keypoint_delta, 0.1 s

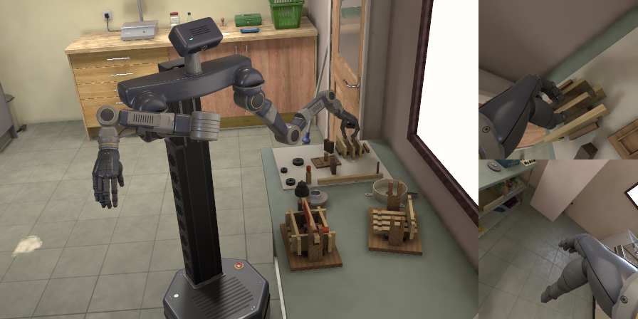R -429 757 1227, 0 100 0, 0 0 -100, 96, tips 15 -12 123, 21 106 124, 4 106 125, -13 107 122, -28 104 102. L 473 1031 2086, 0 100 0, -100 0 -6, 21, tips 15 -29 125, 24 -64 126, 7 -64 125, -10 -40 66, -22 -39 59. Base. Camera 1908, -3 48 88, 100 7 0

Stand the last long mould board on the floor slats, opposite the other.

R500500500500500500500500500 L499511501507500499498500499t500500500i499500500m500500500r500500500l500500500 B500500500
